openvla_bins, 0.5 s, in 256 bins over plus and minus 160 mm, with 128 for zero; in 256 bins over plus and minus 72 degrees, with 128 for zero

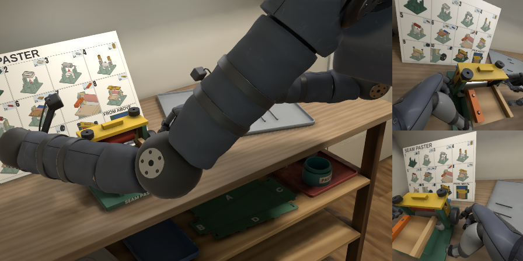R -70 30 1088, -54 84 1, -50 -32 80, 47, tips 15 5 124, 12 91 124, 6 44 74, -10 40 66, -21 39 60. L -221 80 987, 72 39 57, 57 13 -81, 73, tips 15 12 123, 10 -108 122, 6 -44 74, -10 -41 66, -22 -39 60. Base. Camera 619, -4 -87 -48

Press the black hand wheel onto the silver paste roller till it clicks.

125 129 125 128 128 128 86 128 128 128 131 125 129 128 128 128 128 128 128 128 128 128 131 127 130 128 128 128 188 128 128 128 132 131 129 128 128 128 128 128 128 128 128 128 128 128 128
